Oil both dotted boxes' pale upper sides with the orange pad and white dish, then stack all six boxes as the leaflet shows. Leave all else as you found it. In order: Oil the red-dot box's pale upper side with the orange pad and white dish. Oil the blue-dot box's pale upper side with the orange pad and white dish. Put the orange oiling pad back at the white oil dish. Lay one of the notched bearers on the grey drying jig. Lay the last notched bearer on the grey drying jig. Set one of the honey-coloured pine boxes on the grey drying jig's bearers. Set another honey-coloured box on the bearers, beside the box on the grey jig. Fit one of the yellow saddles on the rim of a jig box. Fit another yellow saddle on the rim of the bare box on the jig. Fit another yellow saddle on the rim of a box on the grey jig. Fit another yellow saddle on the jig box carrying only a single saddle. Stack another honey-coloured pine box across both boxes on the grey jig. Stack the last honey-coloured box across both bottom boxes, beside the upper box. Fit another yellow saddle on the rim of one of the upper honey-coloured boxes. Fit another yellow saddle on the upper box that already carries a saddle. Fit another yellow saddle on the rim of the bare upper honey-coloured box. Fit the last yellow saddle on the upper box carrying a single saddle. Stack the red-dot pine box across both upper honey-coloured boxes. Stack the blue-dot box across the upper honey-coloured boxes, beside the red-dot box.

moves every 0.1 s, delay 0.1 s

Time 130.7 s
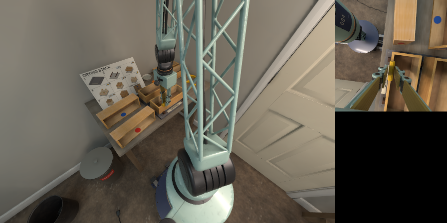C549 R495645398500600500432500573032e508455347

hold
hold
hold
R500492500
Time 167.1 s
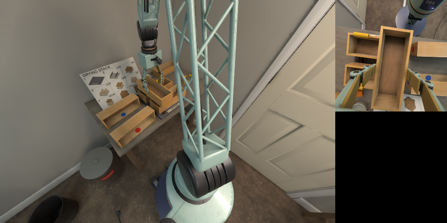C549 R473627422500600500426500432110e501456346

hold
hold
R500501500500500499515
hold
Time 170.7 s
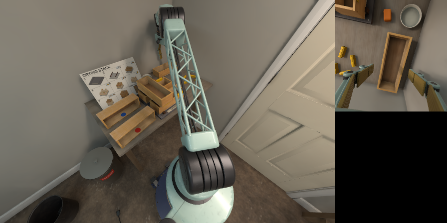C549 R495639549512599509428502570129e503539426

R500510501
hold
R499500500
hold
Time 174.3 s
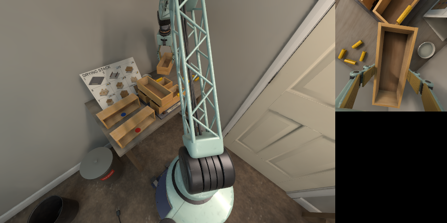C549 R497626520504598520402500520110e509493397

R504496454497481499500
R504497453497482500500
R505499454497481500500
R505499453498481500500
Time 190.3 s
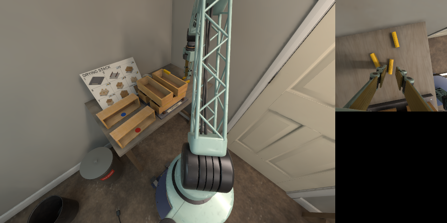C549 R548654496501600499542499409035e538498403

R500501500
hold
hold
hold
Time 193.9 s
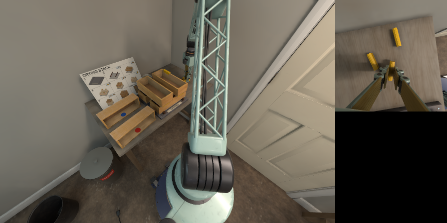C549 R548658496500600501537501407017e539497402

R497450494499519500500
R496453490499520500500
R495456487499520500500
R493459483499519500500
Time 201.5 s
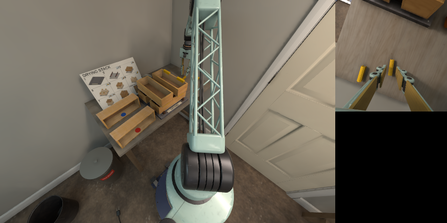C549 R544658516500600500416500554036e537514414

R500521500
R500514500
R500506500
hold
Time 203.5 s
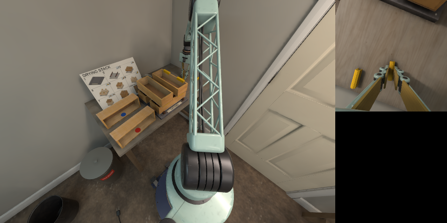C549 R544667515500600500416500555017e537518417

R498462498500495500500
R496452496500492500500
R492443493499489500500
R488444489499487500500
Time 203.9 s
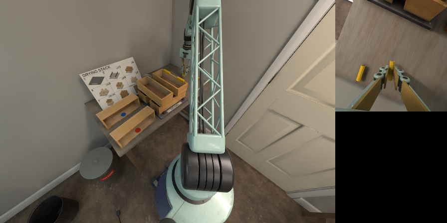C549 R543654515500600501413500549017e536510412

R483447484499487500500
R478450479499487500500
R473456474498486500500
R469461470498485500500
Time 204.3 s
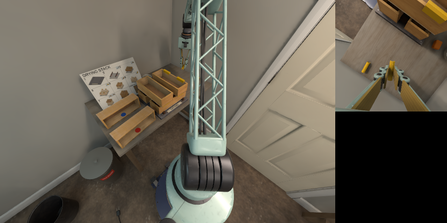C549 R537632509500600502405500532017e532495401

R465468467498485500500
R462473464498485500500
R459480462498485501500
R458485460498485501500
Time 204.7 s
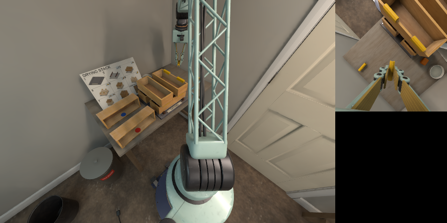C549 R520616494501600502400501508017e522479384

R458489460498484501500
R457493459498484500500
R457496459497485500500
R457498459498485501500
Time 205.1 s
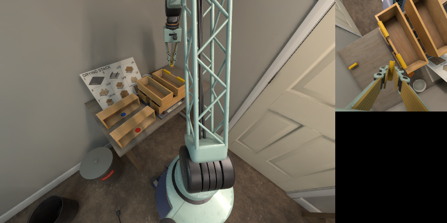C549 R503612477501600502401501486017e513469372

R457500459498484501500
R457501458498484501500
R456502459498485501500
R456502459498486501500
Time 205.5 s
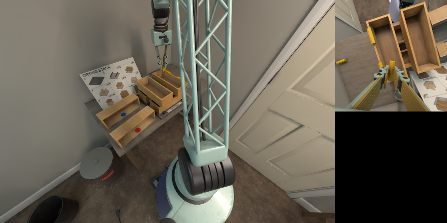C549 R487612462501600501406502466017e508464363

R457503459498486501500
R457505459498486501500
R457506459498487502500
R458508460498488502500
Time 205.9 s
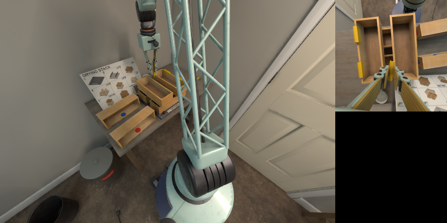C549 R469613445502600501415502448017e500460354

R461510463498489501500
R466512468499490501500
R477514478498493501500
R488513488498496502500
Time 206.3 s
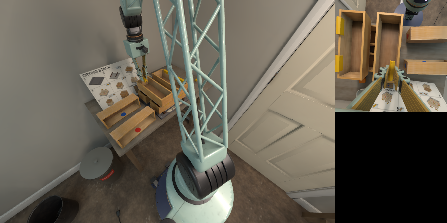C549 R453616430502600501424502435017e492458347

R495509496
hold
hold
hold
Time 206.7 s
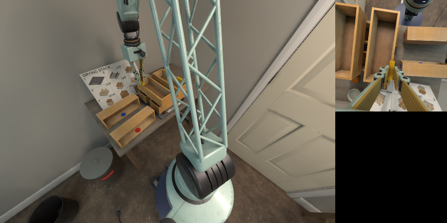C549 R450620427500600499427500432017e491459348

hold
hold
hold
R500504500
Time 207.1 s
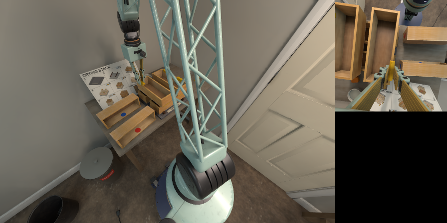C549 R450620427500600499427500432017e491459348

R500507500501500500500
R500508501
R500506500
R500507500
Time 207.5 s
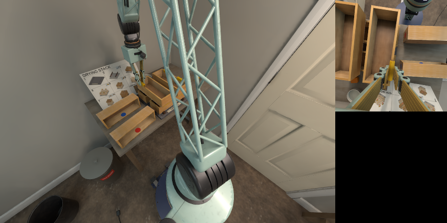C549 R450622428500600500427500432017e490460349

R500507500
R500505500
R500504500
hold
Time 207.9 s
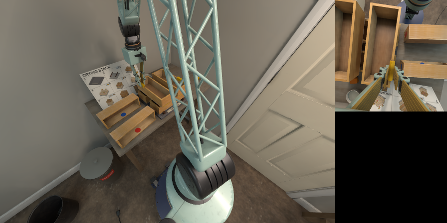C549 R450625427500600500427500432017e489460350

hold
hold
R500500500500500500515
hold
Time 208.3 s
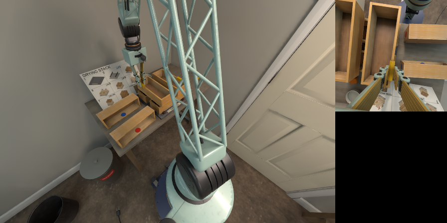C549 R450625428500600500427500432017e489460350

hold
hold
hold
hold
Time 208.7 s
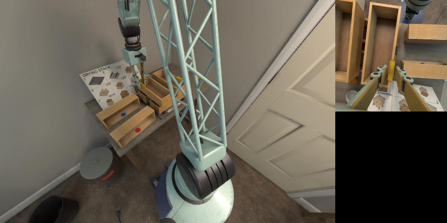C549 R450625428500600500427500432032e489460350

R500492500
R502485501
R510481505
R519483512500500500504
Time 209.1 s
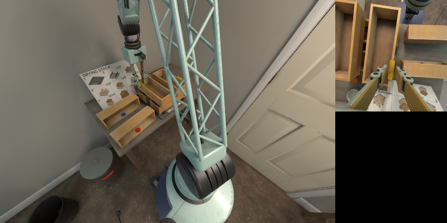C549 R450622428500600500427500432032e490459349

R532487521
R542491527
R547496531499502500500
R548497532500505500500
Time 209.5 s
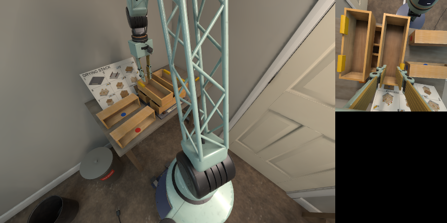C549 R462616435500600500427500432036e497458349

R548498532501509499500
R548498531501513498500
R548498531501516498500
R549500531501517498500
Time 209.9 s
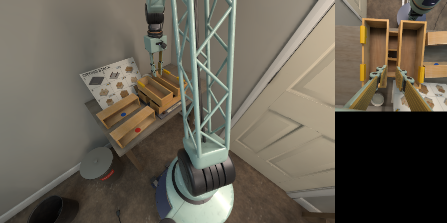C549 R484615449499600499418498443036e509461358

R548500531501517498500
R547500532501518498500
R548500532501519498500
R549501531501519498500
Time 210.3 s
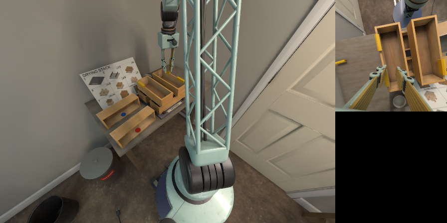C549 R504615462499600499406498466036e518465366

R548501531501519498500
R548502531501520498500
R547503531501520499500
R547505531501520499500
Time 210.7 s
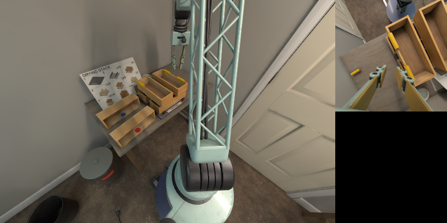C549 R524615475499600499400499493036e527471375

R547508532501520498500
R546509531501519498500
R546512530502519498500
R546515530502519498500
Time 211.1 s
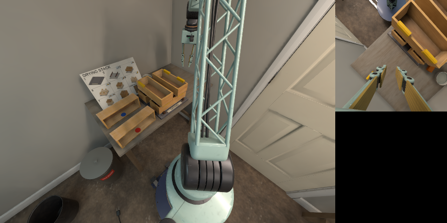C549 R542617486499600498402499518036e535478383

R545520530502519498500
R544524529501518499500
R540530526501518499500
R537535525502517499500
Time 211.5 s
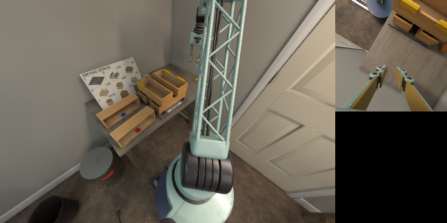C549 R560625498499600498410500544036e545489394

R530543521502516498500
R525547517502514498500
R516548512502511498500
R510544507502506499500
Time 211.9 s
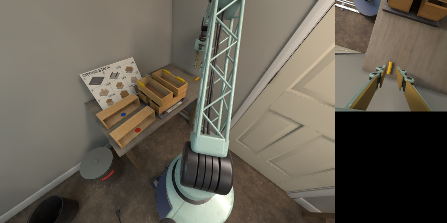C549 R574641506499600498423501563036e553503405

R504531503502503499500
R501520501
R499508500
hold
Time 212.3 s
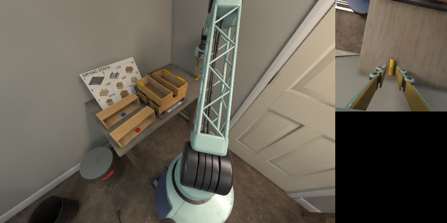C549 R577656508500600499427500568036e555511410

R499500500
hold
hold
hold
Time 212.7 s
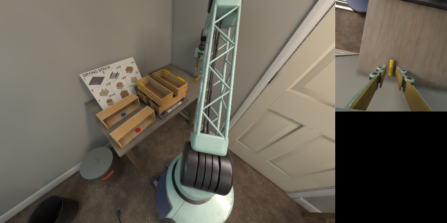C549 R577656508500600500427500568036e555510409

R500506500500499500500
R500513500
R500522500
R500524500
